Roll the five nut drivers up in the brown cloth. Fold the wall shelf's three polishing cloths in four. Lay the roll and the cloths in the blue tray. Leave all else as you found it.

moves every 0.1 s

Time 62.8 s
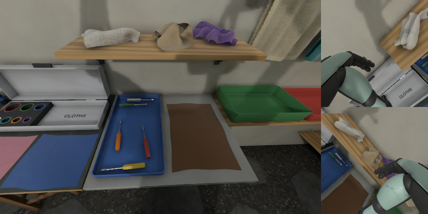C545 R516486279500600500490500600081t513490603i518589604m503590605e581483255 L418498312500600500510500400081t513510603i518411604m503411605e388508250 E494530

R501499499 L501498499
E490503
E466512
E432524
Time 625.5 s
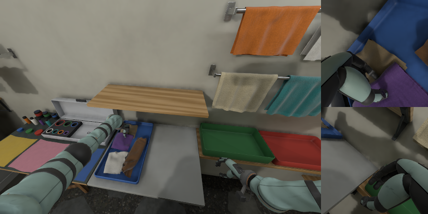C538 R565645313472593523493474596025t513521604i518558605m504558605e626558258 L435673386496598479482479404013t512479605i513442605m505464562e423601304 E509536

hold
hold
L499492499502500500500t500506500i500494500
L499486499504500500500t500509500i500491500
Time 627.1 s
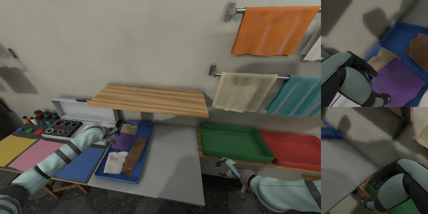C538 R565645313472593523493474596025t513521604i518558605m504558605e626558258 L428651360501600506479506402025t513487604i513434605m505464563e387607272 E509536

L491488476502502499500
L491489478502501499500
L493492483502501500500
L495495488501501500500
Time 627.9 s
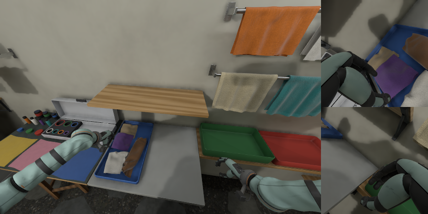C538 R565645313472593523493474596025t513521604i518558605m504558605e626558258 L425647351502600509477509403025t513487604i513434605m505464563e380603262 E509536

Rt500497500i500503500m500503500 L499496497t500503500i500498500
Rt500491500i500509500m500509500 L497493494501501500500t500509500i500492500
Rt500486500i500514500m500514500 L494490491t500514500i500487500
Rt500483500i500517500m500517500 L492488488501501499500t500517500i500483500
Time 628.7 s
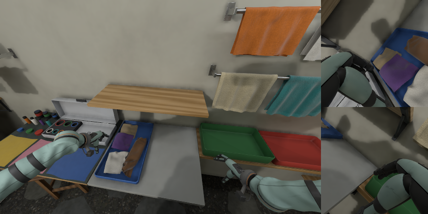C538 R565645313472593523493474596081t513491604i518586605m503588605e626558258 L419638343503599512474513404058t513510603i513414605m505464563e372595254 E509536

Rt500497499 L489485486
L489485486501501499500
L489485487501501500500
L488485487501501500500
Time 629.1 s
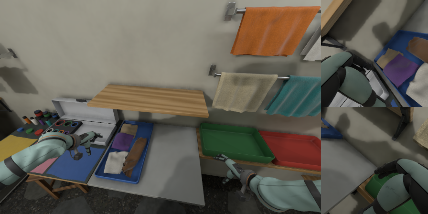C538 R565645313472593523493474596081t513490603i518589604m503589605e626558258 L414632338504599514473515405059t513510603i513414605m505464563e368587247 E509536

L488484487502501500500
L488485488502501500500
L489486489501502500500
L490487490
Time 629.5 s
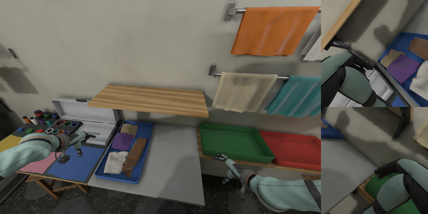C538 R565645313472593523493474596081t513489603i518589604m503589605e626558258 L409626333505599516471517406059t513510603i513414605m505464563e365579240 E509536

L492490492
L495493495501500499500
L498495497
hold
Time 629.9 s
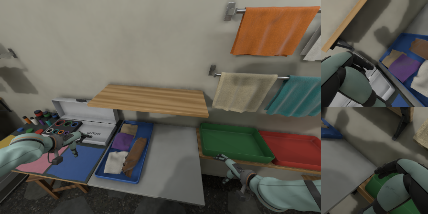C538 R565646313472593523493474596081t513489603i518589604m503589605e626558258 L406623331506598517471518406059t513510603i513414605m505464563e364576237 E509536

hold
hold
hold
hold
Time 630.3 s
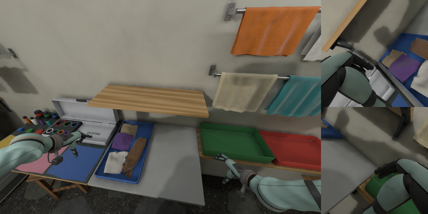C538 R565646313472593523493474596081t513489603i518589604m503589605e626558258 L406623331506598517471518406059t513510603i513414605m505464563e364576237 E509536

hold
hold
hold
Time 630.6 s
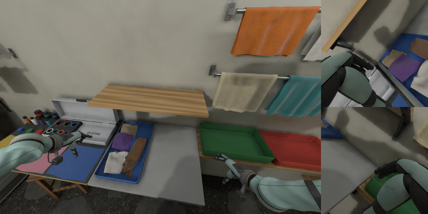C538 R565646313472593523493474596081t513489603i518589604m503589605e626558258 L406623331506598517471518406059t513510603i513414605m505464563e364576237 E509536

hold
hold
hold
hold
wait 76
done
